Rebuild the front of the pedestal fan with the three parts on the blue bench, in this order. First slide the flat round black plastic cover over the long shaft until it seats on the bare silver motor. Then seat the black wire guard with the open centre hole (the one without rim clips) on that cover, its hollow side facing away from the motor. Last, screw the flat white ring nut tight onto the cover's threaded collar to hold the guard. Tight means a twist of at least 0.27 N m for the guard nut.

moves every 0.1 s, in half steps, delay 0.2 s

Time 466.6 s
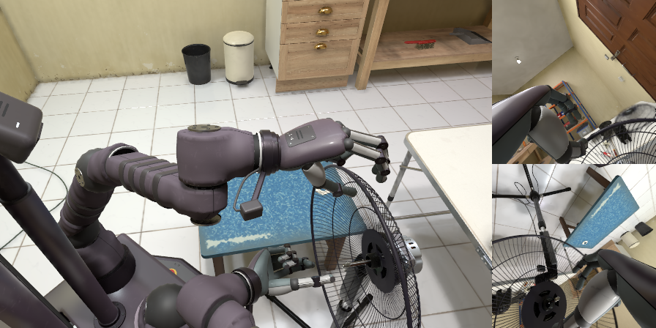C543 R534649332598501518487571570077t515483640i518602641m505550616r491532570l478532562e463689246 L545589336574567506433574493034t515483639i524434640m506434641r491468570l478468562e419620377

Rm501499489
hold
Rm500500498
hold
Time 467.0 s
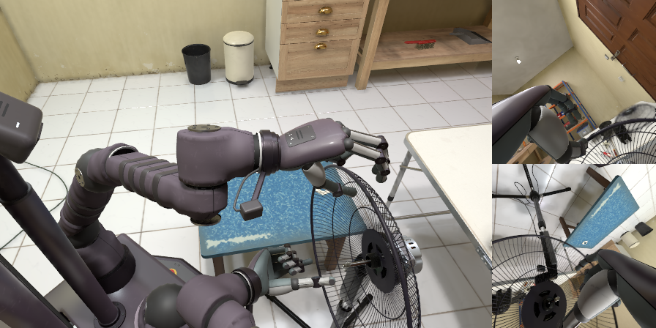C543 R534649332598501518487571570082t515475637i515609641m507536581r491532570l478532562e463689246 L545589336574567506433574493034t515483639i524434640m506434641r491468570l478468562e419620377

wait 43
R496496511497498496500t500509503i500495500 L488500514501500503500
R494492522494496494500t500517503i500488500 L474500526502502505500
R491486536489494491500t500515502i500489500 L452504549501502510500
R486482549485492489500i500489500 L433508566502504513500
R482480573478488486500i500488500 L419516583503502515500
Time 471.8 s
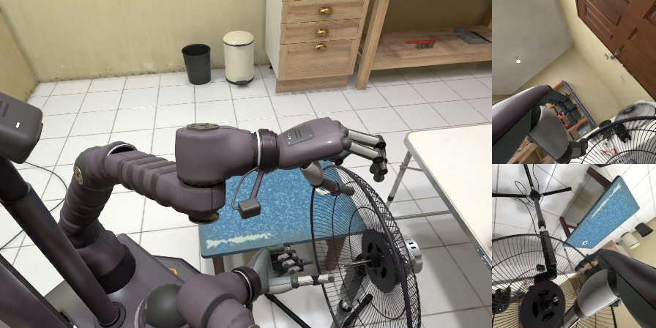C543 R534648333598500519487571569071t515484639i515603641m507535580r491532570l478532562e464688246 L543589338573568506432573493034t515483639i524434640m506434641r491468570l478468562e417619379

R477480595474486481500i500488499e537420521 L411524592502500517500
R474486616469482478500t500504498i500488492e545404530 L408532598502498517500
R473494629465480476500t500508496i500488485e549394539 L409536600502496517500
R475506635463478477500t500510491i500490485 L411538601503494515500
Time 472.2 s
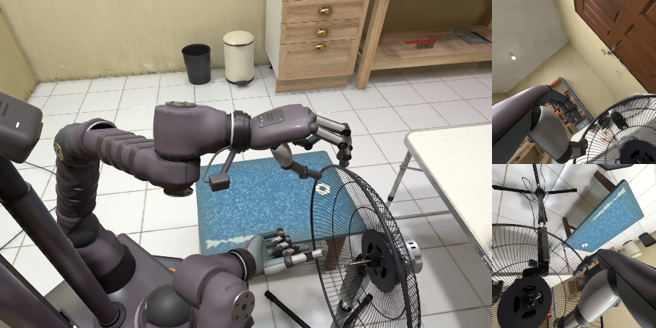C543 R531645343597495525489579560053t515493640i515587640m507535580r491532570l478532562e467679247 L532592350568573506427568495034t515483639i524434640m506434641r491468570l478468562e403611391

R476518636461476476500t500510485i500497492 L412540600503494515500
R480530633460474477500t500509488i500501500 L414544601501492514500
R483542633462474478500t500502501i500496498m500500499r500500499 L414546601501490514500
R486554627462472478500t500499502i500498498m500499500r500499500e536402580 L415546602499490513500
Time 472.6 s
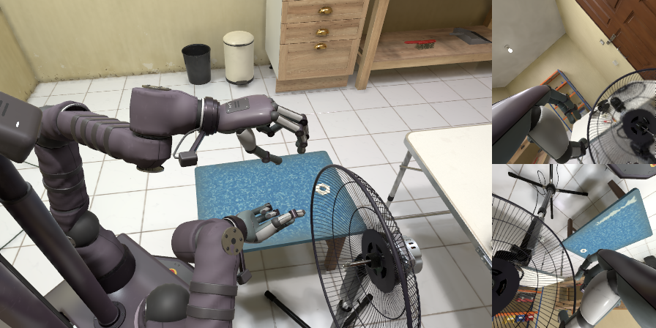C543 R527645365592488537495591542034t515505631i515574624m507535580r491532570l478532562e475660255 L517598366562578509422562494034t515483639i524434640m506434641r491468570l478468562e385607402

R488564624462472478500t500500499i500501500e533406585 L414546601499488513500
R493574615463472479500t500505495i501498499m500500499r500500499l500500499e529412587 L415546602498488512500
R496580610462472481500t500501496i500500499m500501500r500501500l500500501e521414592 L414546601498486512500
R502586602462470481500t500499501i500499500l500500501 L413544602497486510500
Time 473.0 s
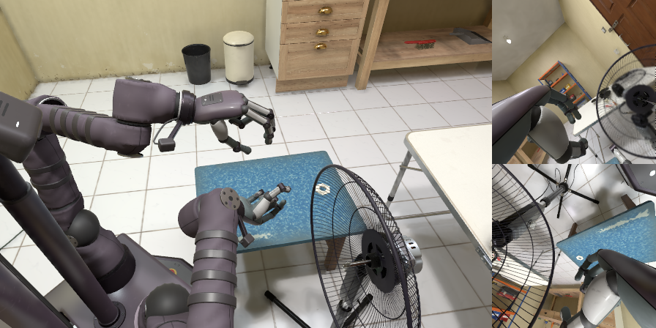C543 R524653387584487553502598521030t515508628i515573623m507535580r491532570l478532562e480643267 L503606382556582512418557490034t515483639i524434640m506434641r491468570l478468562e368607406

R506588595465468480500t499500497i499502500m500500501r500500501 L411544601495486509500
R514588586466468479500 L411542601493486508500
R519586577469466478500t500501497 L410542599492486507500
R525582569469466478500 L407538599492486507500
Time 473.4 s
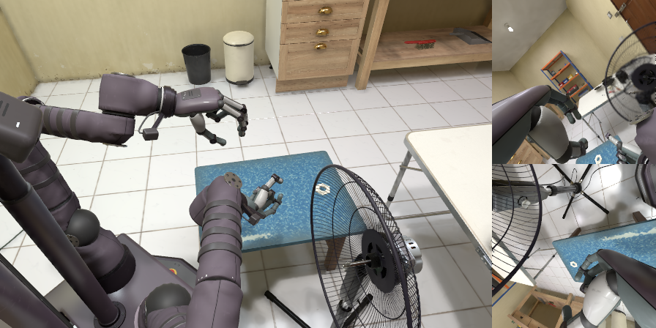C543 R524667406573491568511599501029t515510625i515572623m507535580r491532570l478532563e483629283 L488614399550585514416552482034t515483639i524434640m506434641r491468570l478468562e352610407

R529576562470466476500 L406536598491484504500
R538566556472466473500 L405530600490484501500
R543556550475466472500 L403528599489484499500
R551546545477466471500 L403526599488484498500
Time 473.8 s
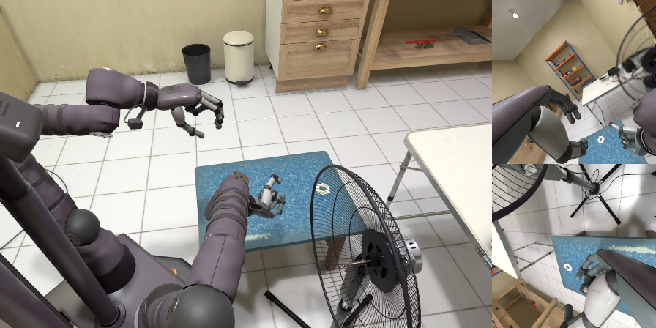C543 R526681419558496582525596487028t515511622i515573622m507535580r491532570l478532563e482619299 L473620415546588514417548473034t515483639i524434640m506434641r491468570l478468562e337615406

R552538543477466471500 L401526598487484495500
R551534545479464472500 L401530598487484495500
R546530549479464472500 L399534597485482494500
R540530552480462475500 L402538596486480492500e435550484
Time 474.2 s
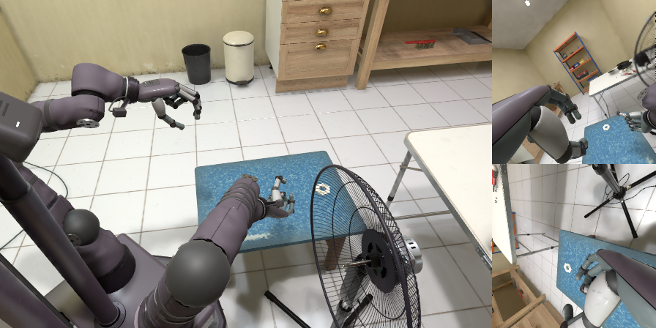C543 R533689427540499591543588481028t515511622i515573622m507535580r491532570l478532563e480613314 L458625431547588512420548463034t515483639i524434640m506434641r491468570l478468562e324622404

R536528555479462477500 L402540596484478491500
R530530556478460478500 L403542595485476489500
R525532558477460480500 L403544595485472489500
R520536557477460480500 L406542594488470489500
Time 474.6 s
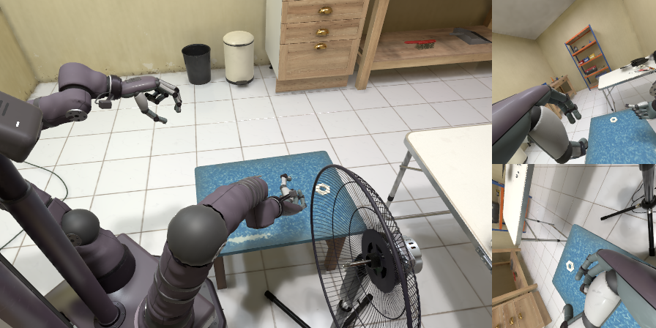C543 R539695436520506598560578483028t515511622i515573622m507535580r491532570l478532563e479611330 L442631447550586510427548451034t515483639i524434640m506434641r491468570l478468562e313630401

R520536557476460482500 L406544594488466489500e470530451
R519536556476460482500 L407542592490464490500e478522449
R517536555475460484500 L408540590492464491500
R518538554473462483500 L418534580495466493500
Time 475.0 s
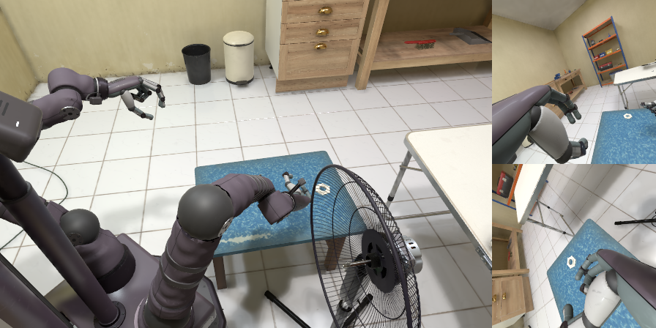C543 R541701446499518598572569488028t515511622i515573622m507535580r491532570l478532563e482612342 L426638463554583511440548436034t515483639i524434640m506434641r491468570l478468562e306636394

R517538551472462484500 L430528566497470494500
R518538549470462483500 L447522548497478496500
R519536548470464483500 L463514532498484499500
R521536548470466481500
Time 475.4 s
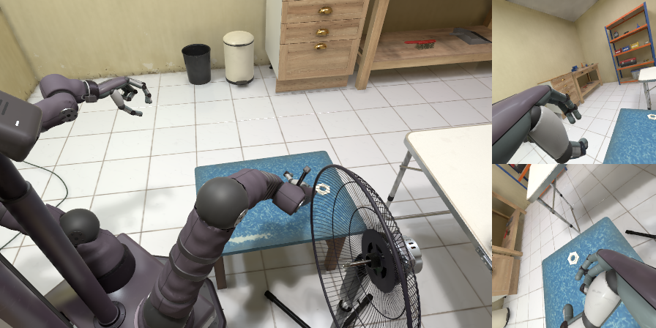C543 R543708455480534592580560495028t515511622i515573622m507535580r491532570l478532563e489616350 L412644477555581518456547424034t515483639i524434640m506434641r491468570l478468562e305638386

R524534548468466480500 L492502507
R525532546468468480500e530538549
R528530543466468479500
R529528542466472479500 L498498499
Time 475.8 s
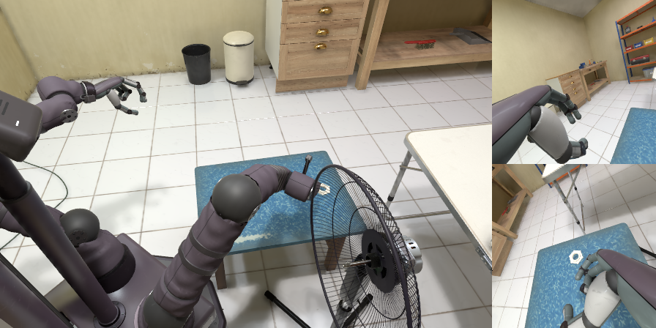C543 R546715462467551579586552503028t515511622i515573622m507535580r491532570l478532563e495622357 L408646482555581521461547421034t515483639i524434640m506434641r491468570l478468562e306637383

R532524541464472478500
R536522538464476475500
R538520538464476475500
R542518535463480472500
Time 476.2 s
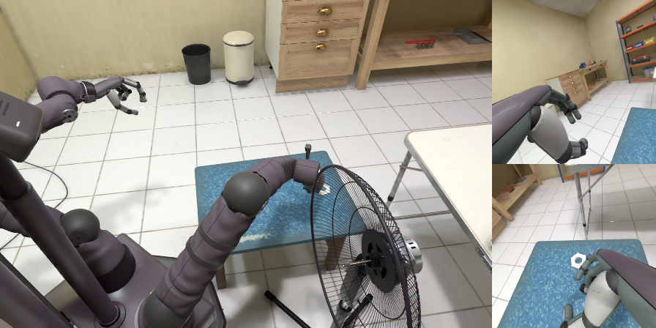C543 R550721468462569561590542509028t515511622i515573622m507535580r491532570l478532563e499628366 L408646482554581521461547421034t515483639i524434640m506434641r491468570l478468562e306637383

R546516533463482472500
R549512527462484469500
R551508524463488468500
R553504520464490466500
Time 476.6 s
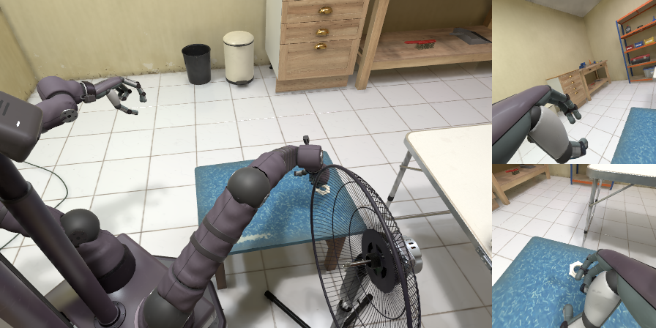C543 R557726473467586540594531513028t515511622i515573622m507535580r491532570l478532563e500636377 L408646482554581521461547421034t515483639i524434640m506434641r491468570l478468562e306637383

R554502519464492466500
R556500515464496466500
R552502513467498465500
R543520508473500471500
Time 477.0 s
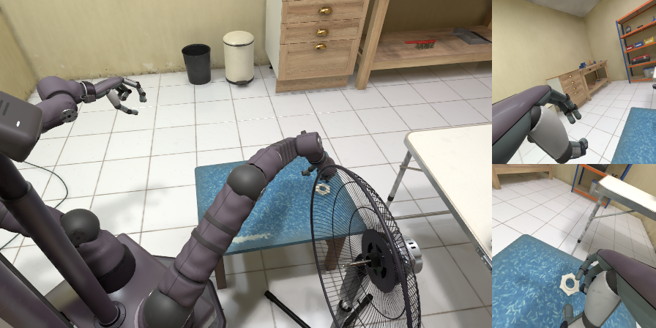C543 R567728476481596518598516514028t515511622i515573622m507535580r491532570l478532563e498644388 L408646482554581521461547421034t515483639i524434640m506434641r491468570l478468562e306637383

R529540505481500478500
R517554503
R507552499
R503534499499500497500
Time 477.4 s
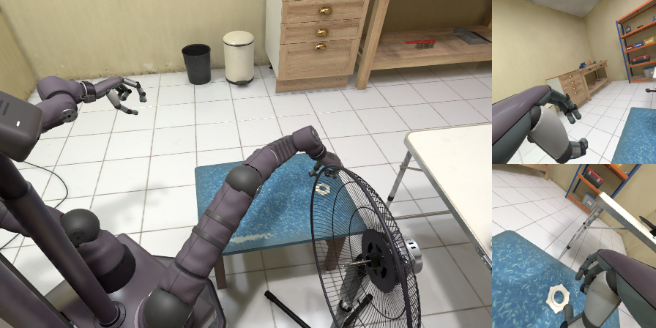C543 R575731477498600502599502514028t515511622i515573622m507535580r491532570l478532563e496654397 L408646482554581521461547421034t515483639i524434640m506434641r491468570l478468562e306637383

R501518498
hold
hold
hold
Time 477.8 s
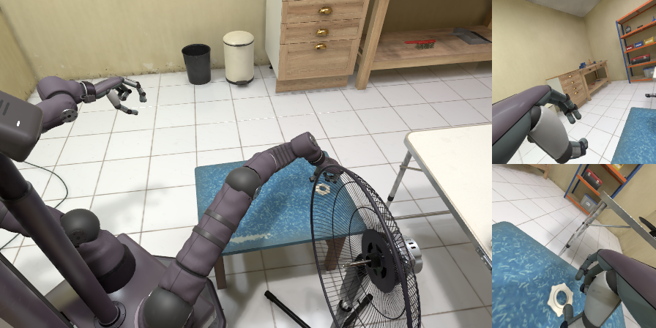C543 R576737477500600500599500513028t515511622i515573622m507535580r491532570l478532563e496658399 L408646482554581521461547421034t515483639i524434640m506434641r491468570l478468562e306637383

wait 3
L501498494
R501498498
hold
hold
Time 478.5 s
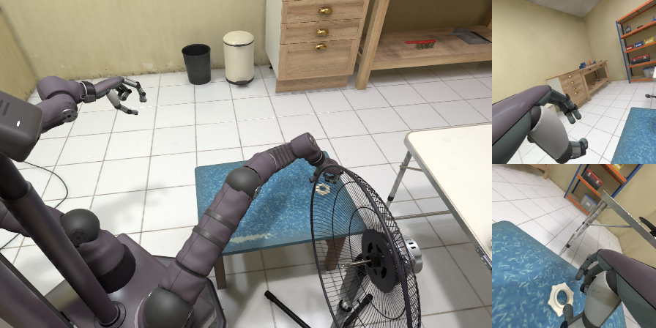C543 R576738477500600500599500513028t515511622i515573622m507535580r491532570l478532563e496658399 L408646482554581521461547421034t515483639i524434640m506434641r491468570l478468562e306637383

L501498498
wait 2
R499502497 L501502498
R499514497e505514496 L499512497e500516500
R499524497e505526496 L499524497e500528500
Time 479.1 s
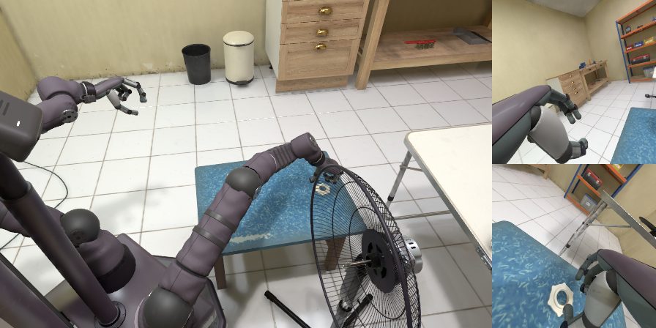C543 R576738477500600500599500513028t515511622i515573622m507535580r491532570l478532563e496658399 L408646481554581521461547421034t515483639i524434640m506434641r491468570l478468562e306637383

R501528498e505532496 L498528499e499532502
R500518500 L501518498e499522502
R500506500
hold
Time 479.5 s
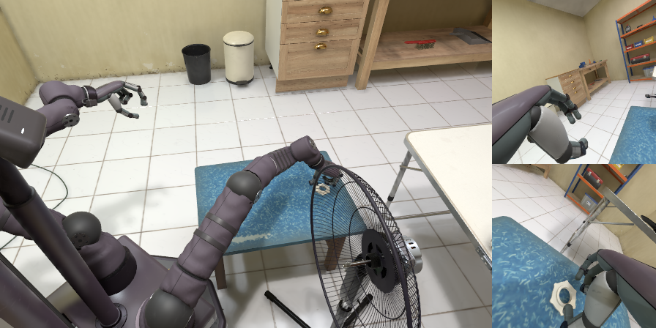C543 R576742477500600499599500514028t515511622i515573622m507535580r491532570l478532563e496661399 L408650481554581521461547421034t515483639i524434640m506434641r491468570l478468562e306641382

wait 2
R499502497
R499506497 L498498499
R501510498
R501512498
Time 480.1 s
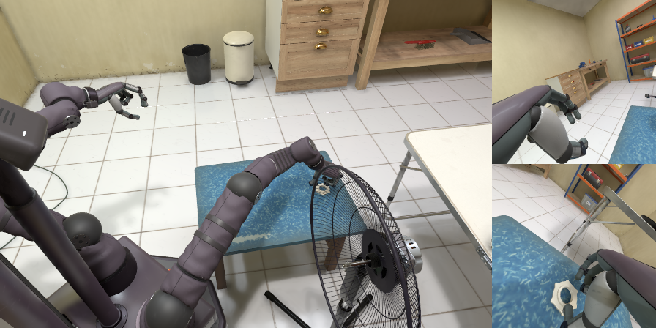C543 R576742477500600500599500513028t515511622i515573622m507535580r491532570l478532563e497662399 L408650481554581521461547421034t515483639i524434640m506434641r491468570l478468562e306642383

R501514498
R499514497502500501500
R499514497
R501512498
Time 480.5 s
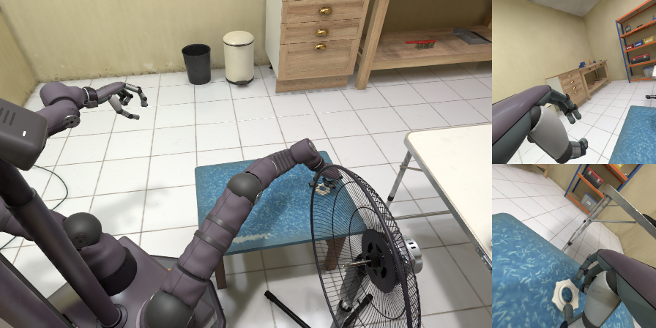C543 R576744476500600500599500513028t515511622i515573622m507535580r491532570l478532563e497663399 L408650481554581521461547421034t515483639i524434640m506434641r491468570l478468562e306642383

R501512498
R501512498
R501512498
R498512499
